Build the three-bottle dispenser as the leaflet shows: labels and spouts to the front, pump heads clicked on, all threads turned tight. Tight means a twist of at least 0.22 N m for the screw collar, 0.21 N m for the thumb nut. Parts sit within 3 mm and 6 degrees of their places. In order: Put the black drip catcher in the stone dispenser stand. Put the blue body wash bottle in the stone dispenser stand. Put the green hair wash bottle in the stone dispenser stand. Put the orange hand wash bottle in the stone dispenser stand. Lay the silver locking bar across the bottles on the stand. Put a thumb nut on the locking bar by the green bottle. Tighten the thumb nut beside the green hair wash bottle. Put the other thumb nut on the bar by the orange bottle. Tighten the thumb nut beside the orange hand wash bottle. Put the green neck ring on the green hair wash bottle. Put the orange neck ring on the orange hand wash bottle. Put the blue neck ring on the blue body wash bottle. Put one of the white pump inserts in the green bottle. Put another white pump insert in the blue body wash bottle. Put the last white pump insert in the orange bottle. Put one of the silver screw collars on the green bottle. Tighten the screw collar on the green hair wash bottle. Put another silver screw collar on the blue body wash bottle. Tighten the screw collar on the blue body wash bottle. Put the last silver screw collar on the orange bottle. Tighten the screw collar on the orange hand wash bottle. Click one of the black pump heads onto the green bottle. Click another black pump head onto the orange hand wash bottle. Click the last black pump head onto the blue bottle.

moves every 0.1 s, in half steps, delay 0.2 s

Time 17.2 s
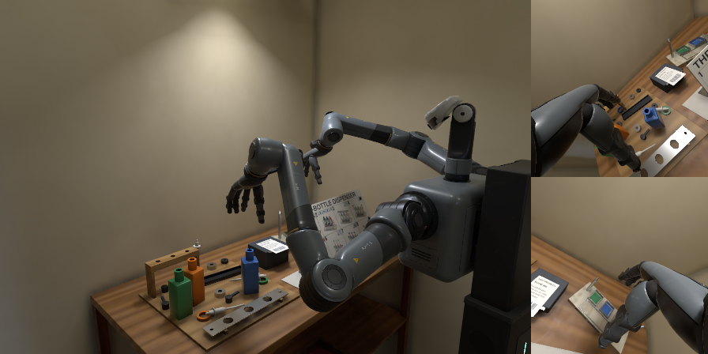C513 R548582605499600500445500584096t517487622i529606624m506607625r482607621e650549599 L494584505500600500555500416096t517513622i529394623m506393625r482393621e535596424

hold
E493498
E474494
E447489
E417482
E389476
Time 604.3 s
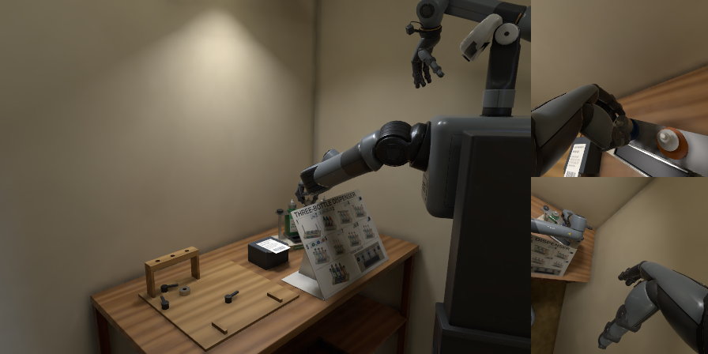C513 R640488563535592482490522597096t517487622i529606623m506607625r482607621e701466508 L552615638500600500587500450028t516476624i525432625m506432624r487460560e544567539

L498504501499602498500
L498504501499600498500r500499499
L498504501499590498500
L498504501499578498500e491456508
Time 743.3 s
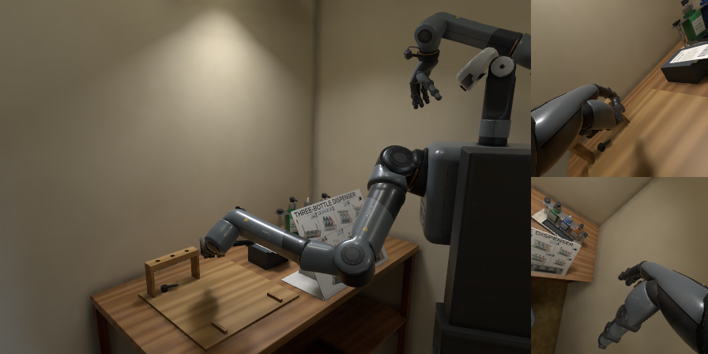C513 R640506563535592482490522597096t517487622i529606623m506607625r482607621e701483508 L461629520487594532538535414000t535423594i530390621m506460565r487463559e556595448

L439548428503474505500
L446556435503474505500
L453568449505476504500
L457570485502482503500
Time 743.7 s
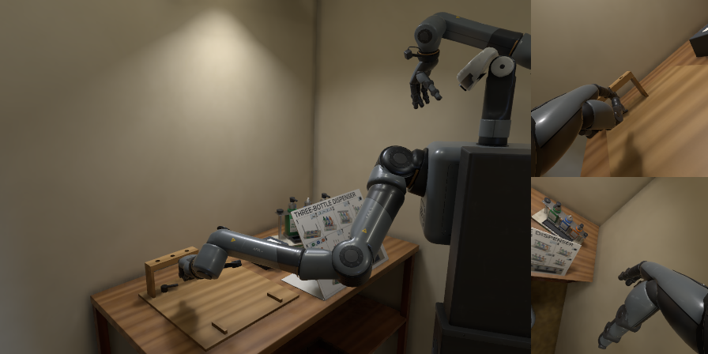C513 R640506563535592482490522597096t517487622i529606623m506607625r482607621e701483508 L447639503478592532553539425000t535423594i530390621m506460565r487463559e555597450

L460564523499486503500
L462544544
L464522544
L477506527
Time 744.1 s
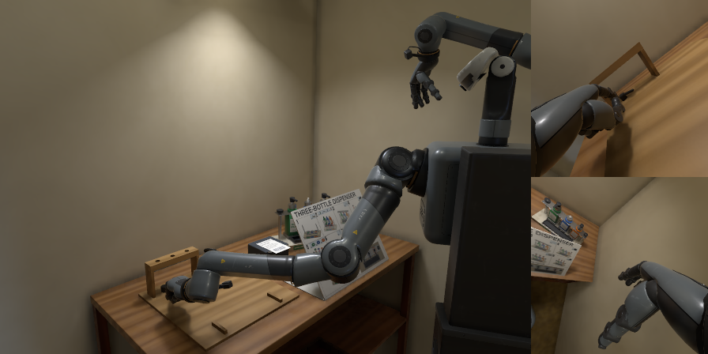C513 R640506563535592482490522597096t517487622i529606623m506607625r482607621e701483508 L437653502472591531562542433000t535423594i530390621m506460565r487463559e550600459

hold
hold
hold
L485496514501500502500
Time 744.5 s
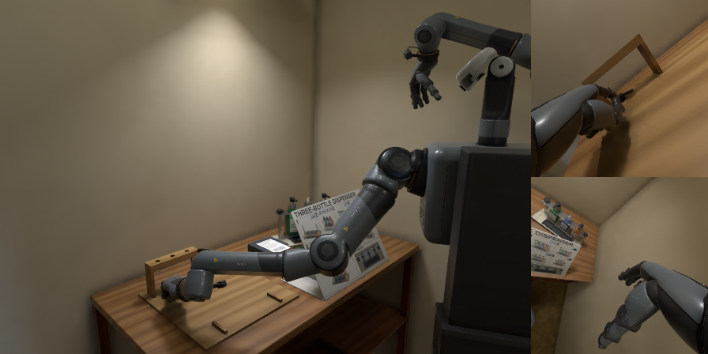C513 R640506563535592482490522597096t517487622i529606623m506607625r482607621e701483508 L433655506472591531562542433000t535423594i530390621m506460565r487463559e545599466

L470492531
L463490538
L467492533
L479502523
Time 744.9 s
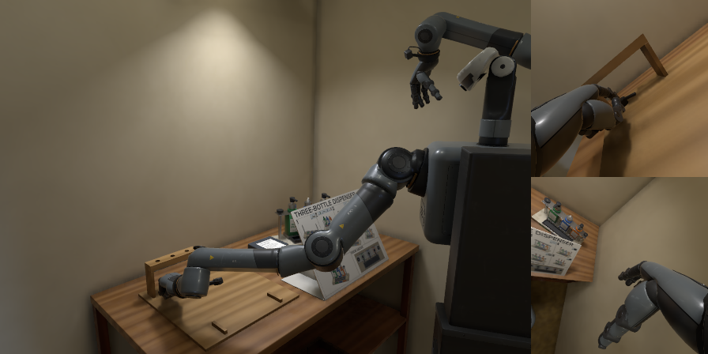C513 R640506563535592482490522597096t517487622i529606623m506607625r482607621e701483508 L429653510471590531561543433000t535423594i530390621m506460565r487463559e541598469

L491512508
L498514501
L500510500
hold
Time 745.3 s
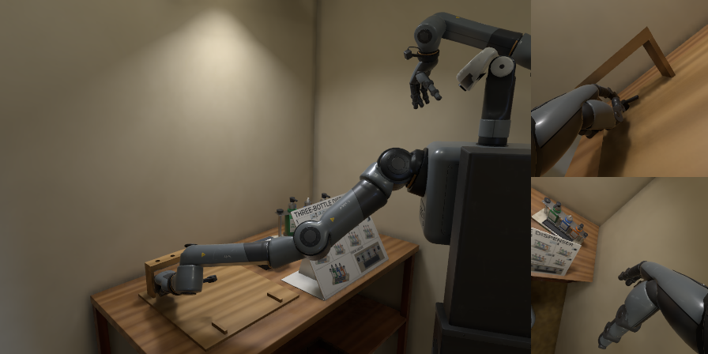C513 R640506563535592482490522597096t517487622i529606623m506607625r482607621e701483508 L425655514471591531561542433000t535423594i530390621m506460565r487463559e535594477

hold
hold
hold
L500502500
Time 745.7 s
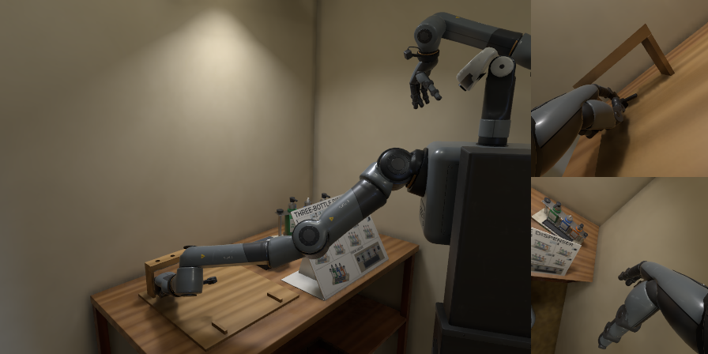C513 R640506563535592482490522597096t517487622i529606623m506607625r482607621e701483508 L425656514471591531561542433000t535423594i530390621m506460565r487463559e535593478

L500504500
hold
Li500501500
hold
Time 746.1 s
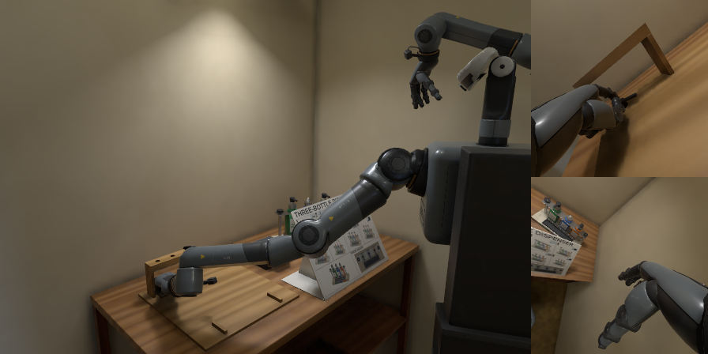C513 R640506563535592482490522597096t517487622i529606623m506607625r482607621e701483508 L425656514471590531561543433000t535423594i530389620m506460565r487463559e534593478

hold
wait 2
L502500499
L507502496i500502501
L515502493
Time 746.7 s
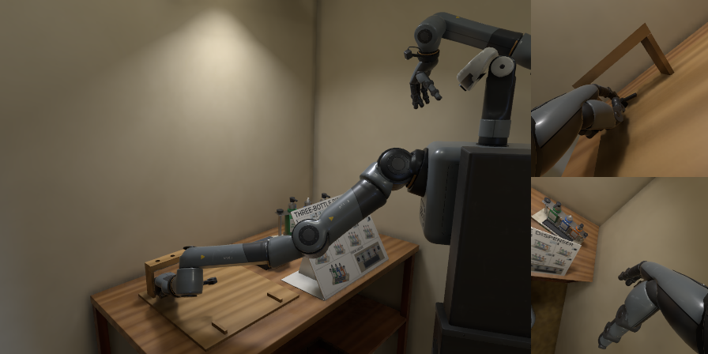C513 R640506563535592482490522597096t517487622i529606623m506607625r482607621e701483508 L425656514471590531561543434000t535423594i530389620m506460565r487463559e534593478

L521500489
L528500484
L532502484i500503501
R500500500 L532502484
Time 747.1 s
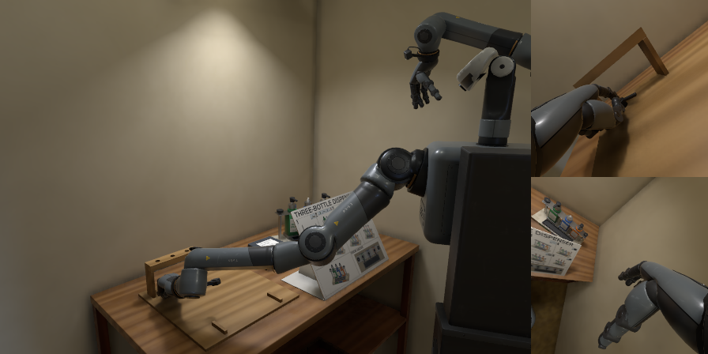C513 R640506563535592482490522597096t517487622i529606623m506607625r482607621e701483508 L428656513471591531561543433000t535423594i530389620m506460565r487463559e538596474

L534502483i500503501
L534502483
L534502483i500503501
L534502483
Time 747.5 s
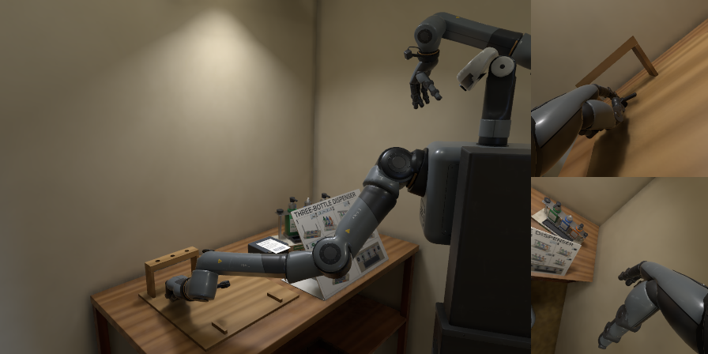C513 R640506563535592482490522597096t517487622i529606623m506607625r482607621e701483508 L436656509471590531561543434000t535423594i530389620m506460565r487463559e546601466

L534502483i500504502
L534504483
L532504484
L531504485
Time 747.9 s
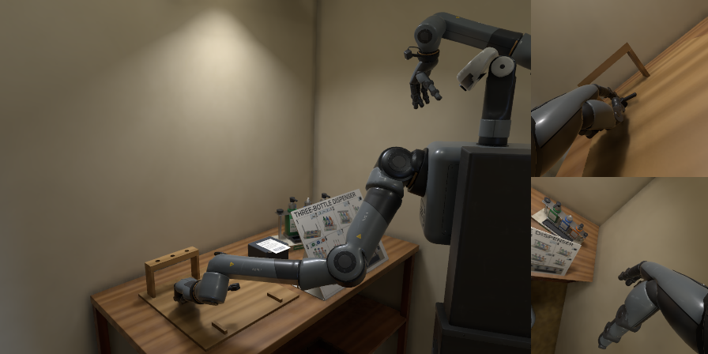C513 R640506563535592482490522597096t517487622i529606623m506607625r482607621e701483508 L443656505471590531561543434000t535423594i530389620m506460565r487463559e554604460

L520504490i500504501
L507500496
L500492500
L500480500i500504501
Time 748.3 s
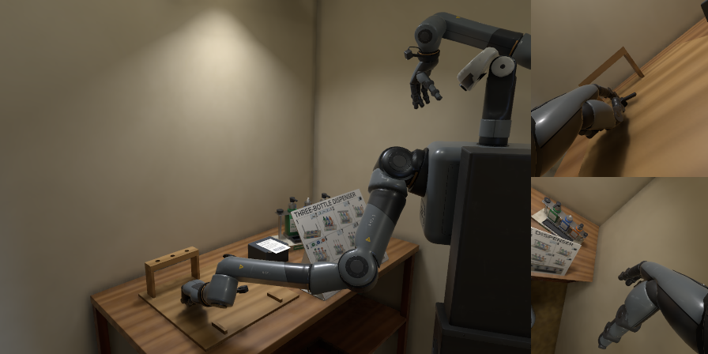C513 R641506563535592482490522597096t517487622i529606623m506607625r482607621e701483508 L448656503471590532561543434000t535423594i530389620m506460565r487463559e560605456

L499464498
L499454498i500498500
L499470498i500497499
L500490500
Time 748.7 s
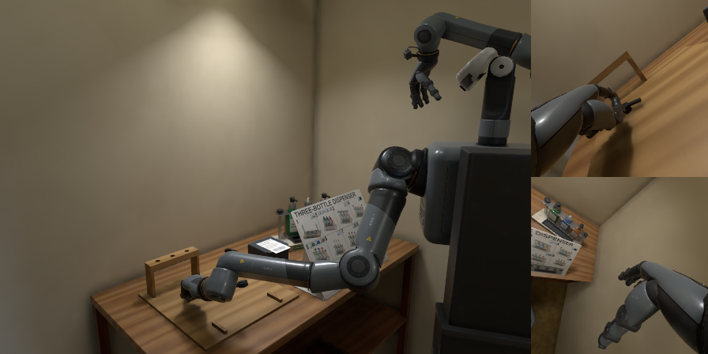C513 R640506563535592482490522597096t517487622i529606623m506607625r482607621e701483508 L448651503471591531561543433000t535423594i529393621m506460565r487463559e561604454

hold
hold
hold
hold
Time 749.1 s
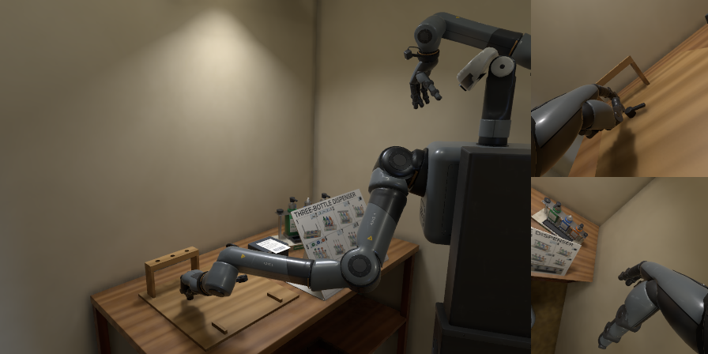C513 R640506563535592482490522597096t517487622i529606623m506607625r482607621e701483508 L448648503471591531561542433000t535423594i529390621m506460565r487463559e561603453

Lt500502502m500500501
Lt499516515i500501501m500501512r500500501
Lt493547530i500502502m500489540r500499503
Lt488573527i500503503m500458555r500499504
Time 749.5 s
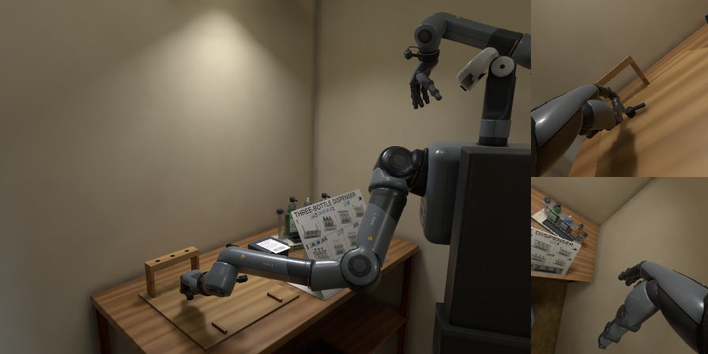C513 R640506563535592482490522597096t517487622i529606623m506607625r482607621e701483508 L448648503471591531561543433000t535424596i529390620m506460566r487463559e561603453

Lt485570512i500504502m500436543r500498506
Lt488546498i500502501m500445518
Lt492525494r500498503
Lt494518494m500490499
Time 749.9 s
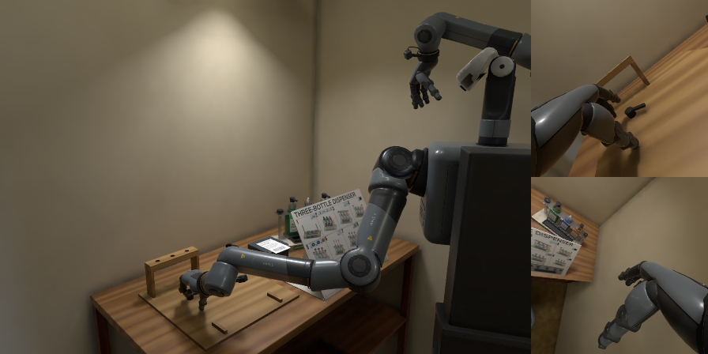C513 R640506563535592482490522597096t517487622i529606623m506607625r482607621e701483508 L448648503471590532561543433076t523495626i529394623m506411625r487461565e561603453

Lt496515495
Lt497513495
L497504502495504496500t499492501i499510501m500506500
L490494514486510490500t501484502i499515501m500512500
